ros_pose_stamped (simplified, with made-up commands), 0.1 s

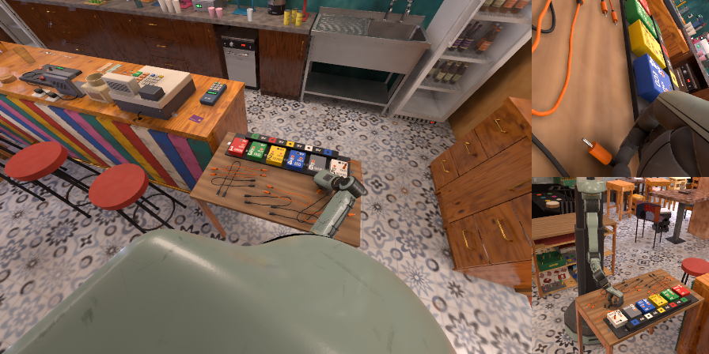R 640 94 7, 33 -8 -94, 23 97 0, 0, tips 22 47 129, 25 63 132, 8 54 76, -14 52 67. Base. Head 38 57. Camera 86 43 817, 44 34 -83, 61 -79 0
pose: {position: {x: 0.6398, y: 0.0943, z: 0.0070}, orientation: {x: 0.114, y: 0.978, z: -0.021, w: 0.172}}
gripper: {position: 0.0000}
thumb: {thumb_x: 0.0217, thumb_y: 0.0471, thumb_z: 0.1294}
index: {index_x: 0.0249, index_y: 0.0633, index_z: 0.1316}
middle: {middle_x: 0.0083, middle_y: 0.0537, middle_z: 0.0762}
ring: {ring_x: -0.0135, ring_y: 0.0519, ring_z: 0.0671}
base: {forward: 0.0000, left: 0.0000, turn_left: 0.000}
head: {pan: 0.655, tilt: 0.988}

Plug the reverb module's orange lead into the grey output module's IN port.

pose: {position: {x: 0.6372, y: 0.0993, z: 0.0036}, orientation: {x: 0.114, y: 0.978, z: -0.020, w: 0.171}}
thumb: {thumb_x: 0.0227, thumb_y: 0.0541, thumb_z: 0.1254}
index: {index_x: 0.0264, index_y: 0.0558, index_z: 0.1271}
middle: {middle_x: 0.0082, middle_y: 0.0536, middle_z: 0.0765}
ring: {ring_x: -0.0135, ring_y: 0.0514, ring_z: 0.0678}
base: {forward: -0.0001, left: 0.0000, turn_left: 0.000}
head: {pan: 0.653, tilt: 0.988}
